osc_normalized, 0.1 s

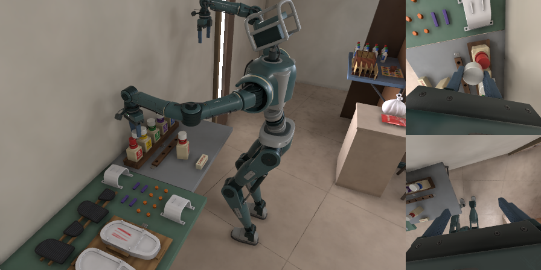R 505 -237 463, 0 0 -100, 0 -100 0, 110. L 536 485 197, 0 0 -100, 93 -38 0, 43. Base. Camera -225 1367 985, 34 -74 -58, -91 -42 1

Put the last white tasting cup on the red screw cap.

[0.000, 0.000, 0.000, 0.000, 0.000, 0.000, -1.00, 0.042, 0.005, 0.005, 0.003, 0.004, 0.005, 0.29, 0.000, 0.000, 0.000]
